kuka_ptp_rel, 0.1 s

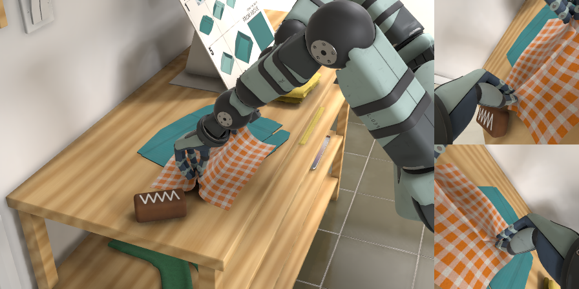R joints 134 25 56 121 67 9 11, 489 -142 851, 1 0 -100, 98 -21 1, 0, tips 13 27 105, 20 38 104, 4 39 106, -10 39 103. L joints 146 0 30 110 17 -1 -5, 522 33 849, 1 -1 -100, -95 32 -1, 0, tips 13 -30 106, 18 -41 105, 3 -40 106, -10 -38 102. Torso joints 563. Base. Camera 245 931 1502, 21 -82 -53, -97 -24 -2

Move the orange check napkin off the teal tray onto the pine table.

R: PTP_REL {A1 0.08, A2 0.01, A3 0.03, A4 0.14, A5 0.04, A6 0.00, A7 0.12}
R: SET_thumb({thumb_x 0.7, thumb_y 4.2, thumb_z -3.7})
R: SET_index({index_x -0.5, index_y -2.1, index_z -1.5})
R: SET_middle({middle_x 0.1, middle_y -1.6, middle_z -1.5})
L: PTP_REL {A1 0.10, A2 0.02, A3 0.03, A4 0.14, A5 0.02, A6 0.06, A7 0.04}
L: SET_thumb({thumb_x 1.5, thumb_y -12.1, thumb_z -6.4})
L: SET_index({index_x -1.2, index_y 7.0, index_z -3.5})
L: SET_middle({middle_x 0.4, middle_y 4.1, middle_z -2.1})
